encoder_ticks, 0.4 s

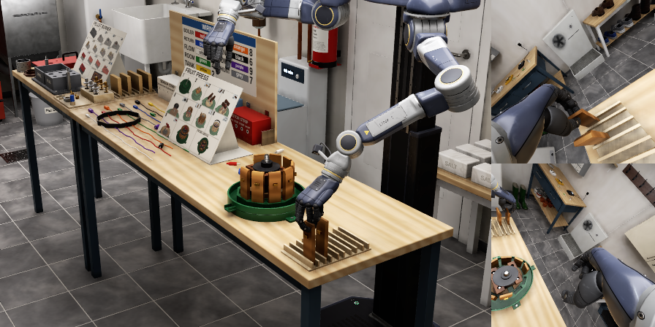R joints 62 91 -72 103 88 -71 11, 500 -211 433, 0 0 -100, 86 50 0, 28, tips 15 17 125, 15 77 125, 6 44 74, -10 40 66, -21 39 60. L joints 57 73 -119 80 41 -31 56, 551 300 121, 0 0 -100, -100 1 0, 7, tips 15 -36 124, 23 -58 125, 7 -58 125, -10 -40 61, -21 -40 55. Torso joints 787. Base. Camera 1618 1647 979, -50 -78 -37, -84 54 -1
2757,3081,1224,3215,3046,1244,2173,28,15,17,125,15,77,125,6,44,74,-10,40,66,-21,39,60,2702,2878,691,2954,2510,1694,2689,7,15,-36,124,23,-58,125,7,-58,125,-10,-40,61,-21,-40,55,787,0,0,2048

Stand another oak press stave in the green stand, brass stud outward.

2757,3081,1224,3215,3046,1244,2173,28,15,17,125,14,76,125,6,43,75,-10,40,66,-21,39,60,2702,2882,691,2955,2514,1694,2687,0,17,-57,117,22,-48,122,6,-48,120,-10,-41,57,-21,-41,52,787,0,0,2048
